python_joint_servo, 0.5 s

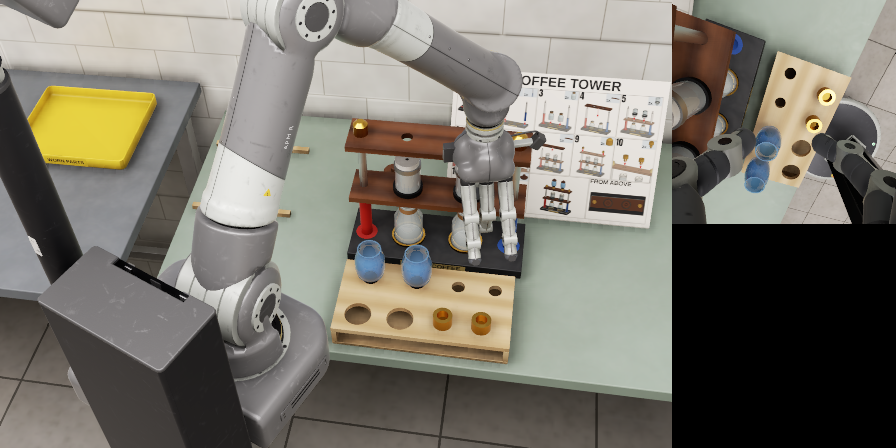R joints -5 27 -25 111 3 52 98, 542 -135 279, 0 1 -100, -78 -62 -1, 54, tips 0 -39 176, 30 118 163, 0 37 178, -30 122 159. Torso joints 834. Base. Camera -469 -607 1451, 53 42 -74, 55 -83 -7
arm.servo_j([-0.088, 0.475, -0.439, 1.940, 0.045, 0.915, 1.716])
arm.gripper.move(0.054)
arm.move_thumb(0.000, -0.039, 0.176)
arm.move_index(0.030, 0.118, 0.163)
arm.move_middle(0.000, 0.037, 0.178)
arm.move_ring(-0.030, 0.122, 0.159)
torso.move(0.834)
base.move(0.000, 0.000, 0.000)

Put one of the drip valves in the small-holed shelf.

arm.servo_j([-0.028, 0.572, -0.378, 2.217, 0.371, 0.501, 1.826])
arm.move_thumb(0.000, -0.040, 0.176)
arm.move_index(0.030, 0.125, 0.158)
arm.move_middle(0.000, 0.038, 0.178)
arm.move_ring(-0.030, 0.126, 0.156)
